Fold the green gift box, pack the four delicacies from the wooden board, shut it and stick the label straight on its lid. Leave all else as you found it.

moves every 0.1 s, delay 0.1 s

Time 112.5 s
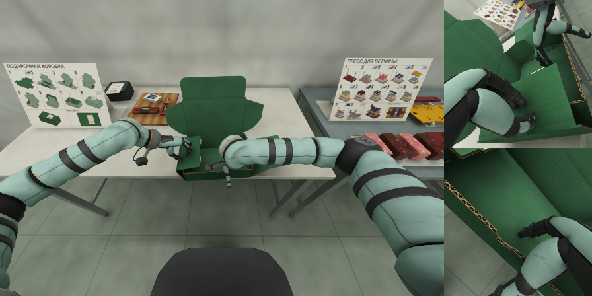C552 R505629316501595468494532595080t512490603i518589604m500607600e580571297 L463613329519598500416516449010t518468600i517449603m504441603e383578267 E500543

Rm502491504 Lt498496499
Rm502487505 Lt497525506i501482503m500491503
Rm502485505 L500501500t497529506i501475503m500486503
Rm502485504 Lt498523504i502474502m499485503
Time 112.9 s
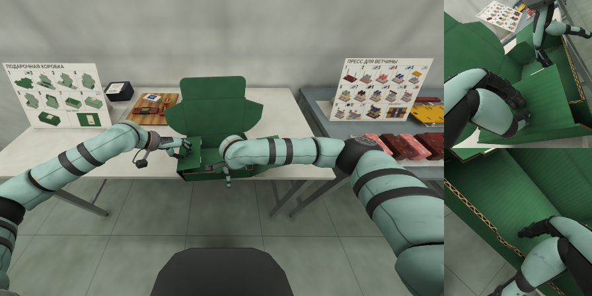C552 R505629316502595468494532595080t513489603i518589604m502602602e580571298 L463613329521598502416519449016t514469601i517442604m504438604e383579266 E500543

Rm501486503 Lt499522503i501483500m499489502
Rt500501500m501488502 Lt499520502i500499500m500492501
Rt500502500m500491501 Lt500519501i499507500m500495501
Rt499500500m500494501 Lt500516500i499509500m500497500
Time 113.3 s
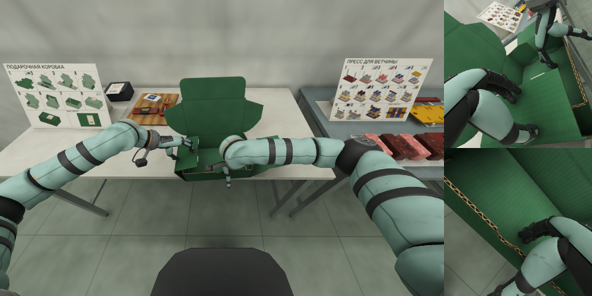C552 R505629316501595467494533594080t513491603i518589604m504588605e580572298 L463612329521598502416519449049t512487604i518424605m503427606e382579267 E500543

Rt500499500m500497501 Lm500499501
Rm500499501 Lm500499501
Rt500499500m500501501 L499506499t501512500m500500501
hold
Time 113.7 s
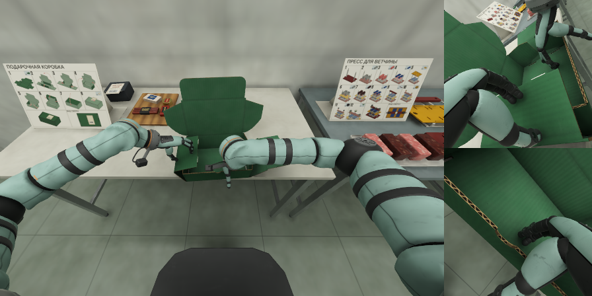C552 R505629316502594467494533594080t513490603i518589604m504585606e580572298 L463612329521598502416519449053t512494604i517431605m503426606e382579267 E500543

Rm500502500 Lt501502500m500504500
Rm500503500 Lt500493500m500506500
Rm499504499 Lt500490500m500508500
Rm499505499 Lt500491500m499509499
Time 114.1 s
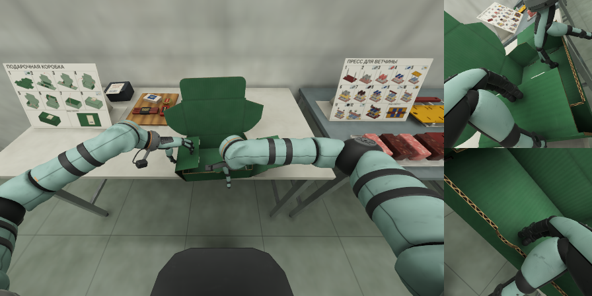C552 R505629316502594467494533594080t513489603i518589604m504585606e580572298 L464613329521598503416520449058t513498604i517431605m504424606e382579266 E500543

Rm499506499 Lt500492500m499510499
Lt499492500
Rm500507499 Lm500507500
Lt499493500
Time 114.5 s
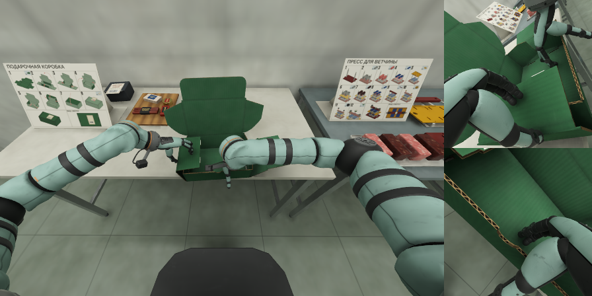C552 R505629316502594467494533594080t513489603i518589604m503586605e580572298 L463613329521598502416519449049t513492604i517431605m503432605e383579266 E500543

Rm500508499 Lt499493500
Rm500508499
Lm500503500
Rm500508499 Lm500502500
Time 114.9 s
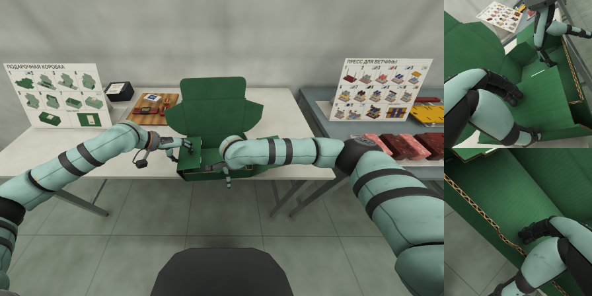C552 R505629316502594467494533594080t513489603i518589604m503588605e580572298 L463613329521598502416519449045t513490605i517431605m503434605e383579266 E500543

Lm500501500
hold
Rm500508499 Lm501500500
hold
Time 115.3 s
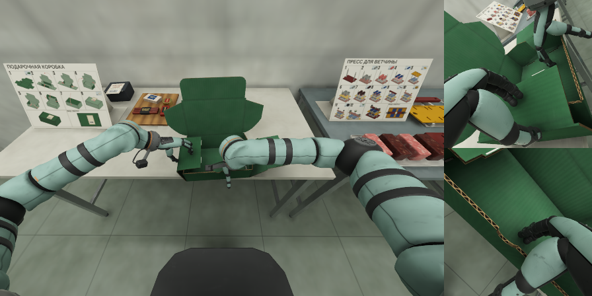C552 R505629316502594467494533594080t513489603i518589604m503589605e580572298 L463613329521598502416519449045t513489605i517431605m503433605e383579266 E500543

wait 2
Lm500501500
Lt498498499m499500500
Rm500505500
Rm501504500
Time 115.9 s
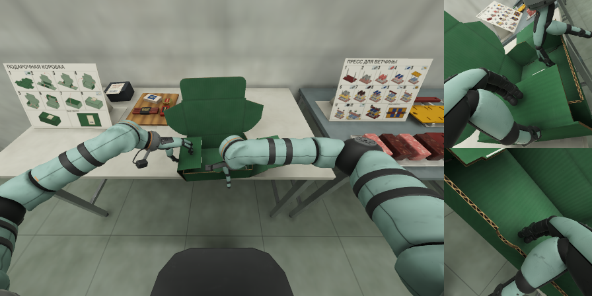C552 R505629316502595468494532594080t513489603i518589604m503593605e580571298 L463613329521598502416519449044t512488604i517431605m504432605e383579266 E500543

Rm501502500
Rm501501500 Lt500499500
Rm501500500
Rm501499501 Lt500500501m500499501
Rm501498501
Lm499499501
Rm501497501 Lt501500500
Rm501496501
hold
Rm501495501 Lm500499501
Rm501495502
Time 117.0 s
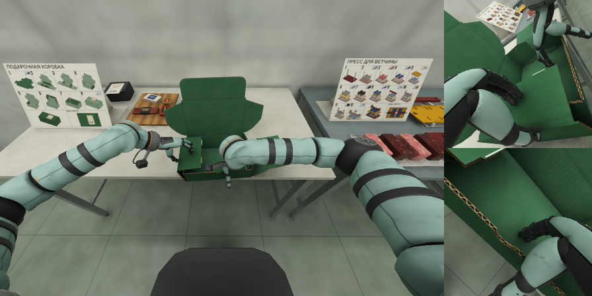C552 R505629316502595468494532595080t513489603i518589604m503593605e580571298 L463613329521598502416519449045t512489605i517431605m503432605e383579266 E500543

Rm501494502
hold
Lt500501500m500499500
Rm500496501
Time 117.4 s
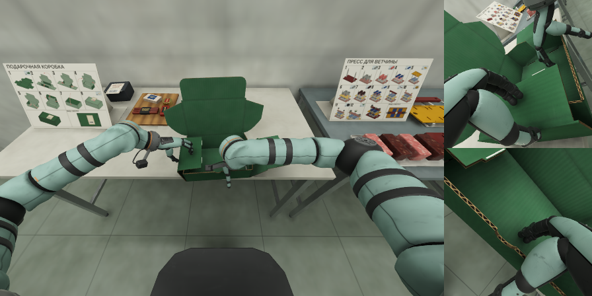C552 R505629316502595468494532595080t513489603i518589604m504590605e580571298 L463613329521598502416519449046t513489604i517431605m503431606e383579266 E500543

Rm500496501
Lt501501500
hold
Rm499496501
hold
Lm500500501
hold
Lt500499500
hold
hold
Rm500498501
Lm500501500
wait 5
Lt499500500m499501501
Rm499499500
hold
hold
R501503499498500500500 Lm500501500
R500505500496499500500m500499501 Lt500502500i500499500m500499500
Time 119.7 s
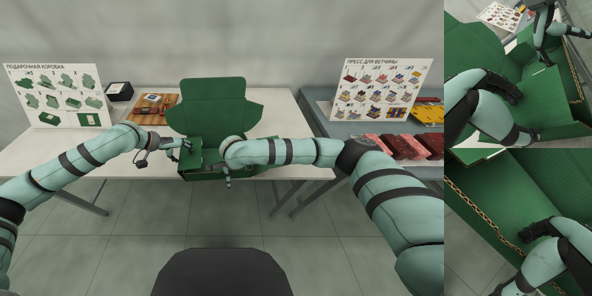C552 R505629316502595467494533594080t513489603i518589604m503589605e580572298 L463613329521598502416519449047t512490604i517431605m503431606e383579266 E500543

R500507500495499499500 L496504502502504495500t500507500i500493500m500492500
R499508500494499499500 L493507504505509488500t501508500i500492500m500489500
R499509499m501502502 L495509506509508484500m500489500
L500509508512503483500t500501500i500499500m500495500
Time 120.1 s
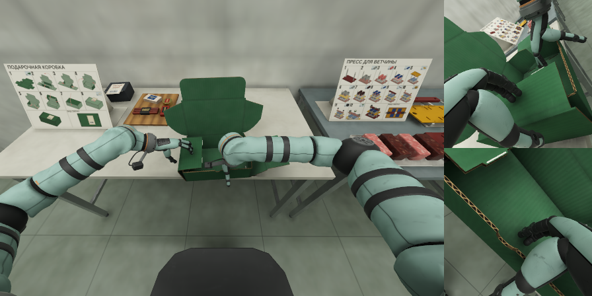C552 R505629318503593464493536593080t513489603i518589604m502586604e579572299 L462615330533594505415532458060t513497605i518424605m503423605e382583264 E500543

Rm502505502 L504508507511499487500t500499500i500501500m500499500
Rt501502501m502507502 L507505506507497491500t500498500m500499500
Rm503508502 L507504506502498499500t500497500i500504500m500504500
Rm503509501 L506505505500499507500t500496500i500505500m500507500
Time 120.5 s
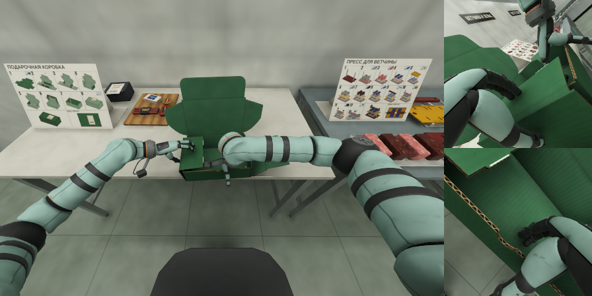C552 R505629318503594465493535593080t513489603i518589604m502585605e579572299 L465617333549586517423551462062t513496604i518424605m503420605e387595257 E500543

Rm504510500 L505506504498500513500t500495500i500505500
Rm504510500 L503508503496500518500t500499500i499502500m500501500
Rm504511500 L500506502496500514500t500494500i499505500m500502500
Rt500501500m504512499 L497505502498500507500t500495500
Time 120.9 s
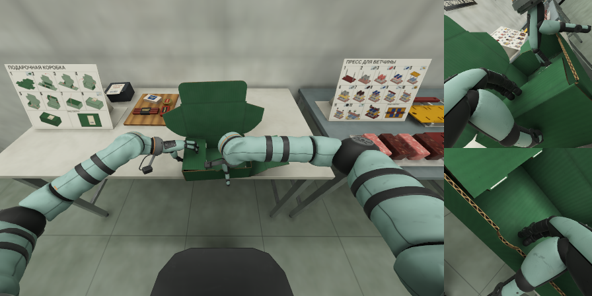C552 R504629319503594465493535594080t513490603i518589604m503585606e578572299 L466619334534593515416537462057t513492605i519425605m504421605e386590264 E500543

Rm504513499
hold
Rt500499500m504514499
Rm504515498
Rm504516498
hold
Rm504517498 L498505502
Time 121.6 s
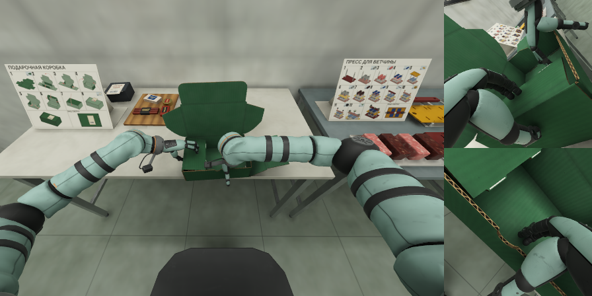C552 R504629319503594465494535594080t513490603i518589604m503586606e578572299 L466619334530594514414533462054t513488605i518425605m504420605e386588266 E500543

Rm504517497 L498508503498503505500
Rm504518497 L498512503497508509500
Rm504518497 L498517503496511511500
Rm505518496 L498521503495512512500
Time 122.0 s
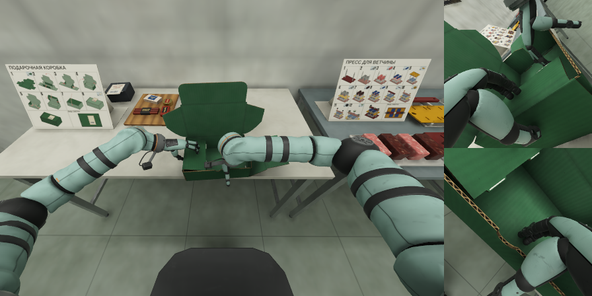C551 R505629319503594465494535594080t513490603i518589604m503588605e578572300 L466620335526596511409528468055t513488605i518423604m503419604e387587269 E500543

Rm505518496 L498524503495512514500
L499513504496512513500t500496499i500508500m500505500
Rm505520496 L498510502497511513500i500507500m500504500
Rt499500500m505521496 L498509501499509514500t500496500i500507500m500504500
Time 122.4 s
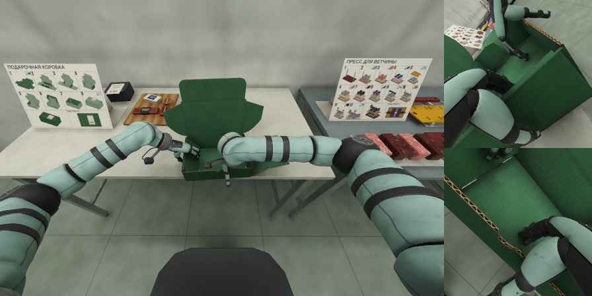C552 R505629318503594465494535594080t513489603i518589604m503586605e578571299 L465627334510600502402510484046t513486604i517430605m503425605e392585275 E500543

Rm505522495 L498506501499506511500t500496500i500506500m500504500
L498503501499503506500i500505500m500504500
L497501501500502502500t500496500i500505500m500504500
Rm505523494 L497501500t500496500i500505500m500503500
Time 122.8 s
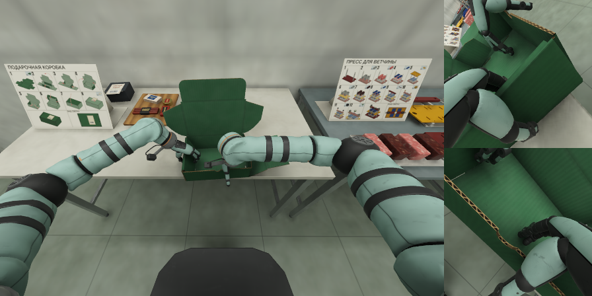C552 R504629318503594465494535594080t513489603i518589604m503587605e578571299 L464630335497600501400497492037t513482604i517435605m503430605e395582280 E500543

L497500500t500495499i500506499m500503500
Rm506523494 L496500501t500494499i500507499m500504500
L496499501500500496500t500494499i500509499m500504500
Rm505523494 L496498500500500492500t500494499i500510499m500504500
